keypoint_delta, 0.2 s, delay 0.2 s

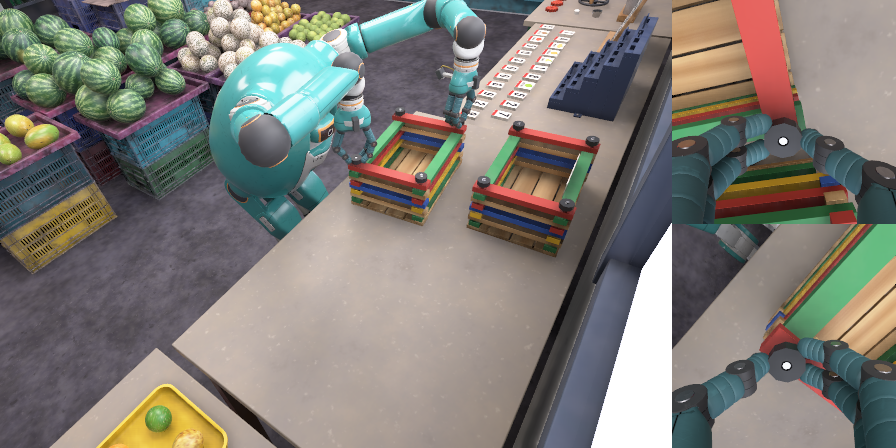R -14 629 895, 0 100 -1, 98 0 22, 20, tips 0 -19 145, 12 18 146, -12 19 146. L 282 629 1033, 0 100 0, 72 0 69, 21, tips 0 20 145, 12 -17 146, -12 -18 146. Base. Camera 1585, -7 69 72, 99 10 0

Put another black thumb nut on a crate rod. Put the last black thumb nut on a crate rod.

R501502501519500526479500477t500508498i500495499m500494498 L499502498496500468504500532t500491497i500503500m500505498 B500500500
